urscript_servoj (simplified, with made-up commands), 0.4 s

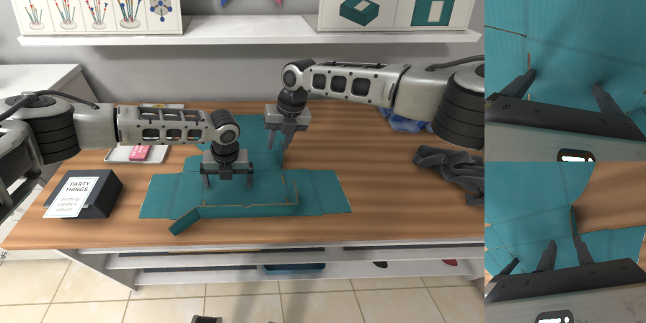R joints 88 12 -106 57 103 -72 37, 557 -67 89, 0 10 -100, 10 -99 -10, 35. L joints 77 21 -102 83 79 -73 70, 461 72 15, 1 0 -100, 9 -100 0, 110. Torso joints 405. Base. Head 4 48. Camera 115 6 497, 67 5 -74, 7 -100 0
right: servoj([1.5440, 0.2111, -1.8560, 0.9868, 1.7890, -1.2519, 0.6408])
right: rq_move(174)
left: servoj([1.3459, 0.3660, -1.7734, 1.4457, 1.3812, -1.2661, 1.2250])
left: rq_move(1)
set_torso([0.405])
set_base([0.000, 0.000, 0.0000])
set_head([0.0716, 0.8368])

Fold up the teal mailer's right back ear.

right: servoj([1.4714, 0.0917, -1.8575, 0.8684, 1.7629, -1.2285, 0.6440])
left: servoj([1.3289, 0.3626, -1.7812, 1.4299, 1.3795, -1.2511, 1.2081])
left: rq_move(0)
set_torso([0.403])
set_base([0.000, 0.000, -0.0004])
